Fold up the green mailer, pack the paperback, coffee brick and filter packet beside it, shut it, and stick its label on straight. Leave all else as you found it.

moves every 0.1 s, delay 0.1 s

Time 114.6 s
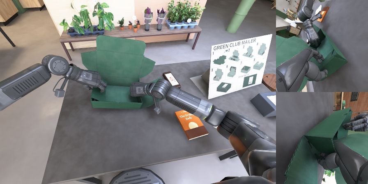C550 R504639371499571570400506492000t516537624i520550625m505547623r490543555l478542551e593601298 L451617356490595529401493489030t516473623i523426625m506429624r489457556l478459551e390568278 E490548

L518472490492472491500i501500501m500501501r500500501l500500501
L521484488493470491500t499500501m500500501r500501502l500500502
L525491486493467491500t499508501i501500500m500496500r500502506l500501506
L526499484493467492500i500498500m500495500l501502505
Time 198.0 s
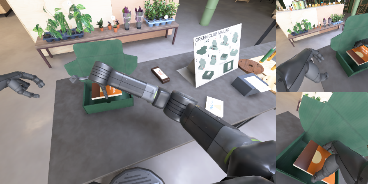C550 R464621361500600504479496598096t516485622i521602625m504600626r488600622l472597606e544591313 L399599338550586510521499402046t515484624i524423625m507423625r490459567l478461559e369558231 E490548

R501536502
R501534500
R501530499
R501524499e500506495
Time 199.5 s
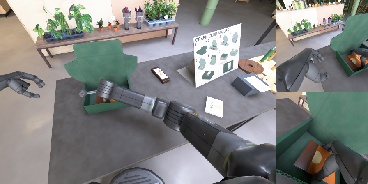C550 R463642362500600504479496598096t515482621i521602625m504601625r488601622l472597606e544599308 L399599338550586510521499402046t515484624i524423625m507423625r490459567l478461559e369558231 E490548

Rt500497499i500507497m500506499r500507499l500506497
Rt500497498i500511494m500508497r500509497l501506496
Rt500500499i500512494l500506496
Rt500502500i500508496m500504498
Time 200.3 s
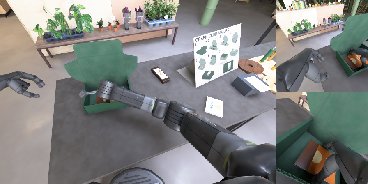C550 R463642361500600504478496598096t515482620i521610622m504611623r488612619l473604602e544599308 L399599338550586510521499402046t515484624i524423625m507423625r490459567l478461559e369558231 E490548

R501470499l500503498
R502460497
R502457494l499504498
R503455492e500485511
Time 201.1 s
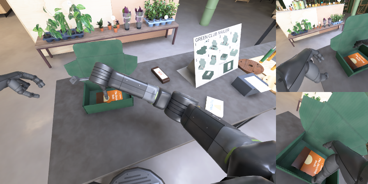C550 R464618359499600505479495598096t515483620i521609623m504611623r488612619l472609599e544591313 L399599338550586510521500402046t515484624i524423625m507423625r490459567l478461559e369558231 E490548

hold
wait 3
R502499500
hold
hold
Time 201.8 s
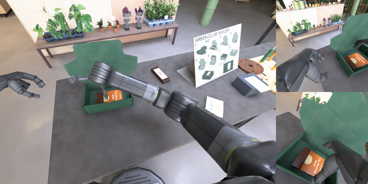C550 R464617359500600504479496598096t515483620i521609623m504611623r488612619l472609599e544591313 L399599338550586510521499402046t515484624i524423625m507423625r490459567l478461559e369558231 E490548

hold
R528497499499507503500t500502501i500494502m500498501r500497502l500497502
R555495500498514505500t500507504i500489503m500492503r500492503l500493505
R573495501498519506500t500511504i500488502m500489503r500488502l500490506
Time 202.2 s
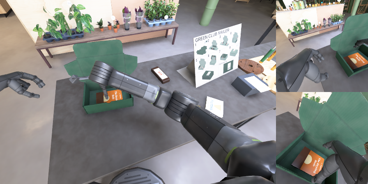C550 R467617359499600504481496598096t515483620i521607623m504611623r488612619l472609599e547592313 L399599338550586510521499402046t515484624i524423625m507423625r490459567l478461559e369558231 E490548

R573495501498519506500t500511503i500498500m500489502r500488501l500491505e551512493
R571496503498519506500t500508501m500494500r500494500l500493504e550508491
R570496506498520506500i500500499m500495500r500495500l500497501e548506490
R568498513499520505500l500499501e543504489
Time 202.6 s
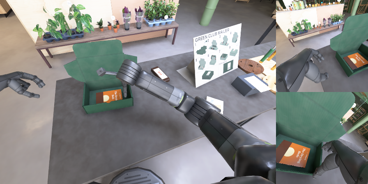C550 R494616360491600503507498600089t515494624i521598626m504599625r488598621l472598605e567598310 L399599338550586510521500402046t515484624i524423625m507423625r490459567l478461559e368558231 E490548

R567500520499519504500r500498500e539501489
R565501526500519503500t500501499m500499500e535498490
R563502530501519503500t500503501i500498500m500498500e529496491
R558503534501520502500t500501500i501500500m499500500e521495495
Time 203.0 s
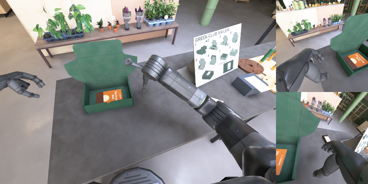C550 R519615367485599505532500595084t515497624i521595626m504596625r488596621l472597606e583598306 L399599338550586510521500402046t515484624i524423625m507423625r490459567l478461559e368558231 E490548

R551503538502522502500t500501500e509494500
R537503546502525501500i500501500e490492511
R524503553502527501500e472488520
R511503556502528500500m501500500e457483527
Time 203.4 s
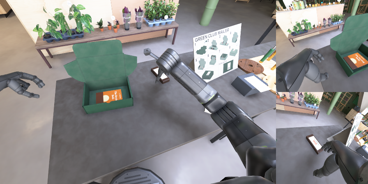C550 R539617382485598511559500581082t515499625i521595626m503596625r488596621l472597606e587596306 L398599338550586510521500402046t515484624i524423625m507423625r490459567l478461559e368558231 E490548

R505503555502527500500
R501512547502524499500
R500526536502518499500
R500530521502511499500
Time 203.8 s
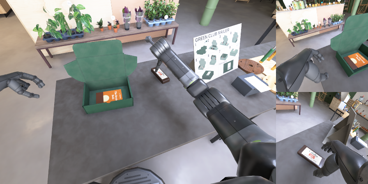C550 R543619401489598516581500558082t515499624i521595626m504596625r488596621l472597606e569588316 L399599337550586510521499402046t515484624i524423625m507423625r490459567l478461559e368558231 E490548

R500518510501505500500
R500504502
hold
hold
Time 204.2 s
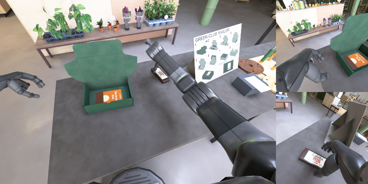C550 R543628409492598518588499547082t515499624i521595626m504596625r488596621l472597606e561586317 L399599337550586510521499402046t515484624i524423625m507423625r490459567l478461559e368558230 E490548

hold
hold
R500500500
hold
R500499500
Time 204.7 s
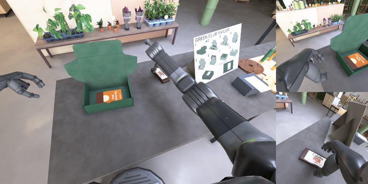C550 R543628409492598519588499547082t515499624i521595626m504596625r488596621l472597606e561586317 L399599337550586510521499402046t515484624i524423625m507423625r490459567l478461559e368558231 E490548

hold
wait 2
R501515499
R501531499
R501538498
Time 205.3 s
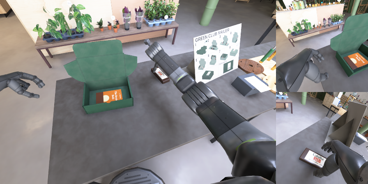C550 R542629410492598519588498547082t515499624i521595626m504596625r488596621l472597606e560586317 L399599337550586510521499402046t515484624i524423625m507423625r490459567l478461559e368558231 E490548

R501529499
R501516499
hold
hold
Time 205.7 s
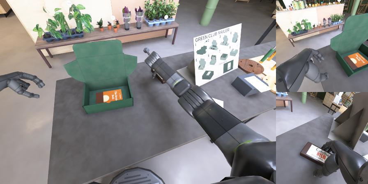C550 R542641409492598518588499547082t515499624i521595626m504596625r488596621l472597606e557589316 L399599337550586510521499402046t515484624i524423625m507423625r490459567l478461559e368558231 E490548

hold
hold
hold
R502499499
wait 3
Rt500502500i500498500m500497500r500496500l500499501
Rt500504500i500496500m500495500r500494500l500497501
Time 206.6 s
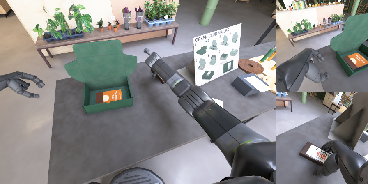C550 R543642409492598519588499547082t515499624i521595626m504596625r488596621l472597606e558589316 L399599337550586510521499402046t515484624i524423625m507423625r490459567l478461559e368558231 E490548

Rt500504500i500496500l500496502
Rt500504500i500496500m500495500r500494500l500495502
Rt500504500i500496500m500495500r500494500l500494501
Rt500504500i500496500m500495500r500494500l500495501
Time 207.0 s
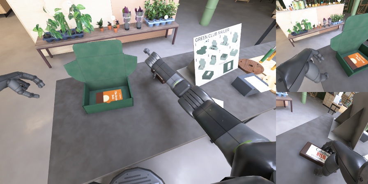C550 R543642409492598519588499547073t515503625i521591625m504591625r488590621l472592608e558589316 L399599337550586510521499402046t515484624i524423625m507423625r490459567l478461559e368558231 E490548

Rt500504500i500496500m500495500r500495500l500495500
Rt500504500i500495500m500495500r500495500l500495500
Rt500504500i500495500m500495500r500495500
Rt500504500i500495500m500495500r500495500l500495500
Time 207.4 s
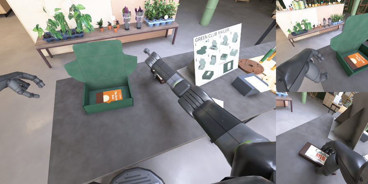C550 R543642409492598519588499547061t515508625i521585625m504584625r488582621l472583609e558589316 L399599337550586510521499402046t515484624i524423625m507423625r490459567l478461559e368558231 E490548

Rt500504500i500495500m500495500r500495500l500495500
Rt500504500i500495500m500495500r500495500
Rt500499500i500499500m499500500r500495500l500495500
Rt500505500i500499500m500499500r499500500l500499500
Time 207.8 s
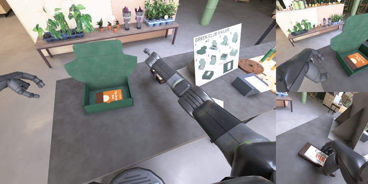C550 R543642409492598519588499547055t515509625i521580626m504579626r488577621l472578609e558589316 L399599337550586510521499402046t515484624i524423625m507423625r490459567l478461559e368558231 E490548

Rt500511499i500497499m500499499r499500500
Rt500515499i500494499m500497499r500498500
Rm500496499
R501498499t500514499i500491500m500494499l500499500
R501496499
R501490500
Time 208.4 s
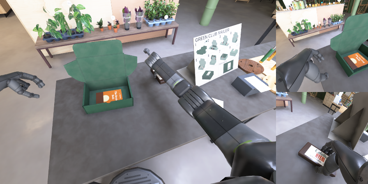C550 R543641409492598519588499547053t515511625i521580625m504579625r487577622l472577609e558589316 L399599337550586510521499402046t515484624i524423625m507423625r490459567l478461559e368558231 E490548

R501480500
R501464499
R501452495500498500500e516491504
R501452486500493500500e527498500
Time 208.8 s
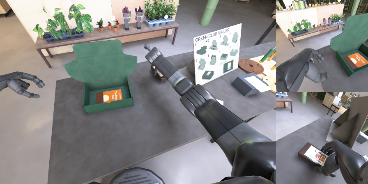C550 R543635409492598519588498547053t515511625i521580626m504579625r487577622l472576609e559588316 L399599337550586510521499402046t515484624i524423625m507423625r490459567l478461559e368558230 E490548

R501462475499487500500
R501476460498479500500
R499482450498473500500
R497489445498470499500
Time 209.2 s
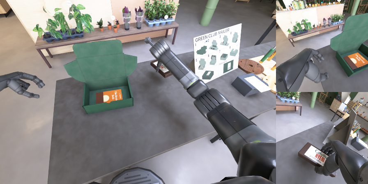C550 R542619401489598517580498560053t515511625i521580626m504579625r487577622l472576609e572590314 L399599337550586510521499402046t515484624i524423625m507423625r490459567l478461559e368558230 E490548

R491491446498470499500e543512476
R482493452498472499500e529506483
R471494458498475499500e514504490
R458496464498477498500e497504498
